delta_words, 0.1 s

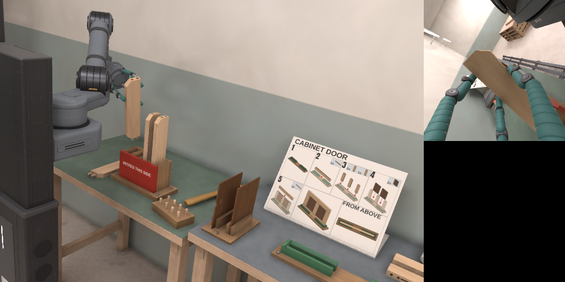R -252 412 1539, 63 25 -73, -78 20 -60, 84. Base. Camera 1503, 4 34 94, 99 -12 0

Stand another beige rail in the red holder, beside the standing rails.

R right 19 up 10 near 3 tipnear 8 ccw 6 tipright 1 close 24 B500500500
